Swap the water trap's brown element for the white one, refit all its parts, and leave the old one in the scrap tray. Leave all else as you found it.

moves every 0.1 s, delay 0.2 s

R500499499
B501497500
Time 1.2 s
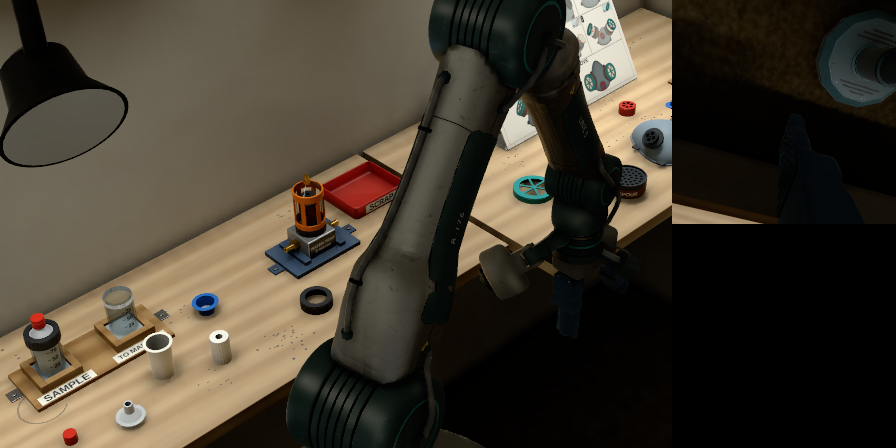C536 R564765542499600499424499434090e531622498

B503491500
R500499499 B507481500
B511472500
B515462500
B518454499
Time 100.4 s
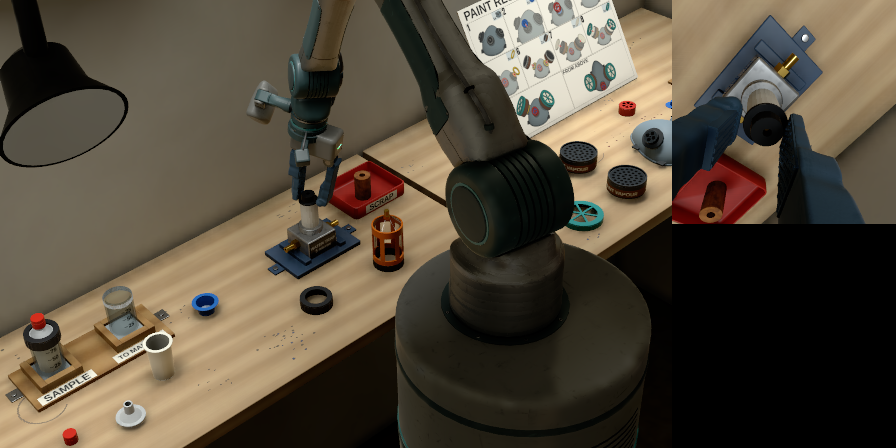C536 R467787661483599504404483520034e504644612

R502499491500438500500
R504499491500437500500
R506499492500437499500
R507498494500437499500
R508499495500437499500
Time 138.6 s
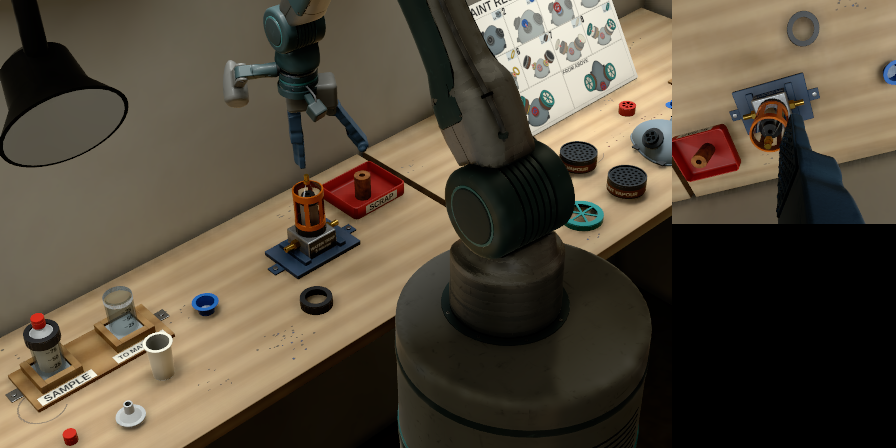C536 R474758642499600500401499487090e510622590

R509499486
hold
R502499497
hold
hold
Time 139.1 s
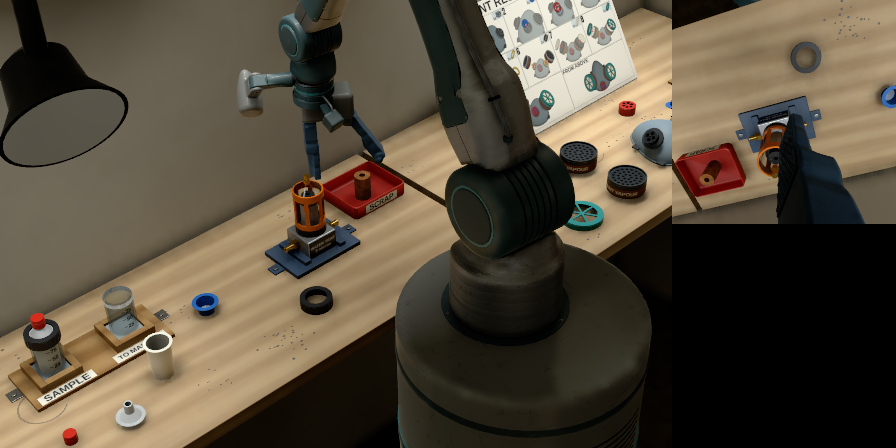C536 R478758636500600499401499487090e513619586

hold
hold
hold
hold
hold
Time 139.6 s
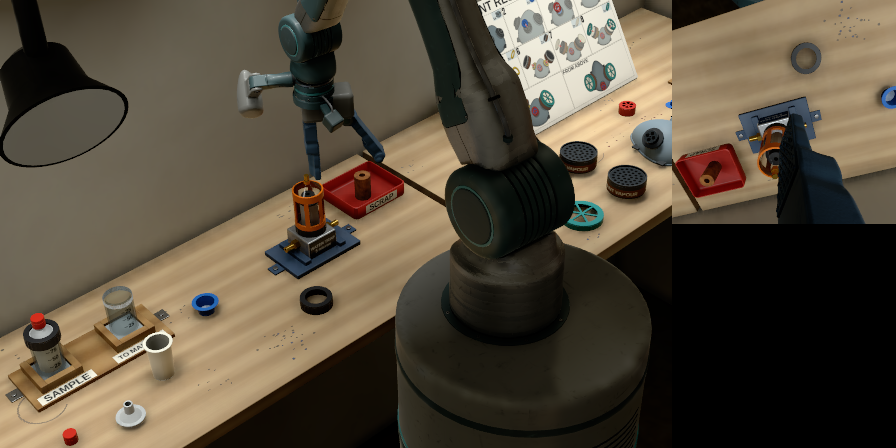C536 R478758636500600499401500487090e513619586

hold
hold
hold
hold
hold
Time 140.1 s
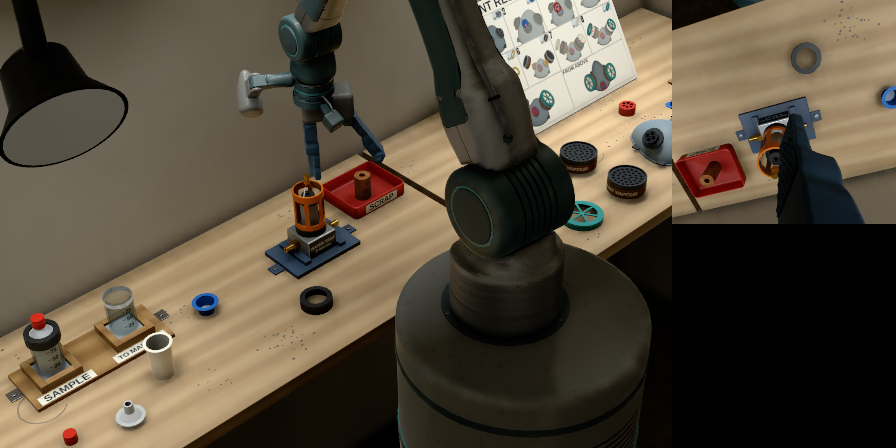C536 R478758636500600499401500487090e513619586

done
